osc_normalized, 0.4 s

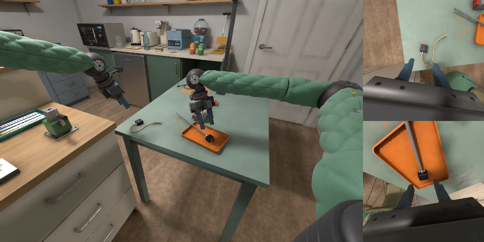R 599 -387 82, -43 -9 -90, 21 -98 0, 50. L 834 -62 149, 14 -35 -93, -93 -36 0, 48. Camera 142 -42 485, 75 -35 -57, -43 -91 0

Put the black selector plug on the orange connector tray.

[0.017, 0.004, 0.355, 0.000, 0.000, 0.000, 0.10, 0.000, 0.000, 0.000, 0.000, 0.000, 0.000, 0.13]
